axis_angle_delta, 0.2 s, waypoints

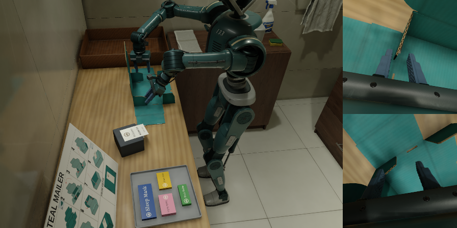R 479 -198 89, -9 0 -100, -96 27 8, 62. L 471 26 45, 62 6 -79, 11 -99 1, 30. Base. Camera 505 1235 986, -10 -75 -66, -99 13 1

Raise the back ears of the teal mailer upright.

right position: -0.6 0.0 -0.9; rotation: 0.01 1.00 0.08 1.0; gripper: 6.2
left position: -3.2 0.2 3.7; rotation: -0.12 0.98 -0.18 8.2
base: 0.0 0.0 0.0
